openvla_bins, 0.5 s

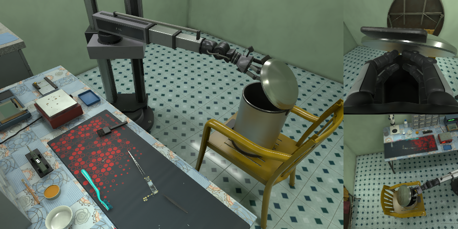R 453 -192 1114, 84 51 -19, -50 59 -63, 6, tips 18 -12 147, 18 10 146, -18 12 147, -18 -12 147. Camera 1457, 0 -74 -68

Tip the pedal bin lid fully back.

182 153 81 119 140 123 17 128 128 128 128 129 129 128 128 128 128 128 128
